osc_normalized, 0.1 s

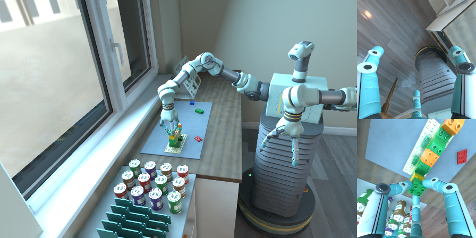R 439 -592 145, -1 1 -100, -20 98 1, 28, tips 0 -19 144, 21 11 145, -20 11 145. L 510 -16 240, 0 0 -100, 0 -100 0, 142, tips 0 82 147, 71 -41 147, -71 -41 147. Base. Camera 1325 -52 841, -75 -41 -51, -44 89 -7

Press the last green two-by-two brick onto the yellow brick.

[-0.003, -0.005, -0.010, 0.000, 0.000, 0.000, 0.82, 0.000, -0.013, 0.011, 0.000, 0.000, 0.000, 0.000, 0.008, 0.006, 0.000, 0.000, 0.000, 0.000, 0.000, 0.000, -1.00, 0.000, 0.000, 0.000, 0.000, 0.000, 0.000, 0.000, 0.000, 0.000, 0.000, 0.000, 0.000]
